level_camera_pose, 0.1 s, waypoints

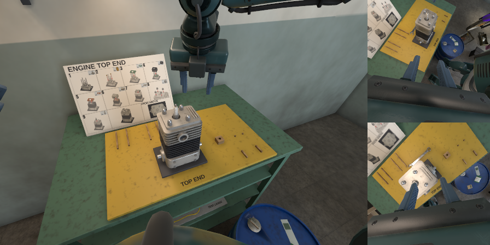R 33 200 363, 3 95 32, 99 1 -12, 50. L -240 105 165, 53 74 40, 60 0 -80, 40. Base. Head -7 41. Camera 512, 0 66 75, 100 0 0
R508550341503595532599501488050 L440526291553574540560500420040 B500500500 E500500

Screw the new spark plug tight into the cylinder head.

R515550339478590538586500551050 L440526291553574540560501420040 E497500
